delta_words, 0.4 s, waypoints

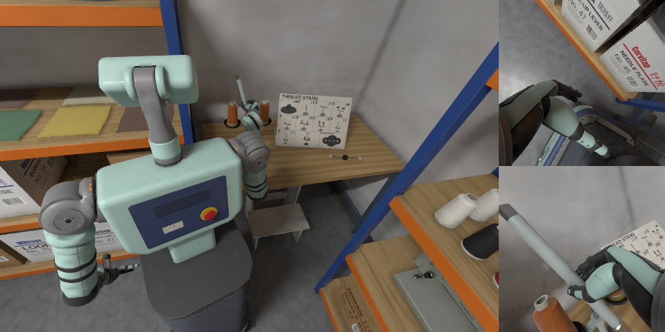R 17 581 1007, -55 32 77, 77 -16 62, 14, tips 13 24 105, 18 51 105, 4 51 106. L -486 1152 448, 77 43 47, 56 -81 -18, 81, tips 13 10 103, 18 -89 104, 3 -89 105. Base. Camera 1657, 4 70 71, 100 -6 0

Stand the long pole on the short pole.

R right 11 up 38 away 31 tipaway 8 cw 10 tipleft 11 close 14t501519494i499490496m500491496 L right 0 tipaway 0 B500500500
